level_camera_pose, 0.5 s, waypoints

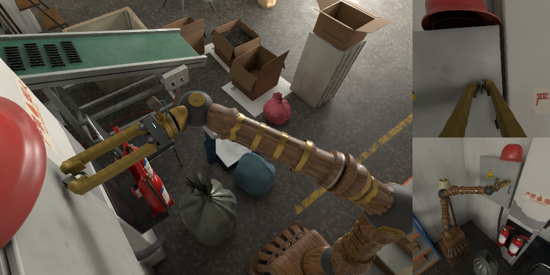R -307 496 221, -82 0 -57, -57 -6 82, 29. Camera 2257, -3 84 54, 100 4 0
R423624305418500443443494582029

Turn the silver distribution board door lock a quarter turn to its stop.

R438624316418500443443493582090
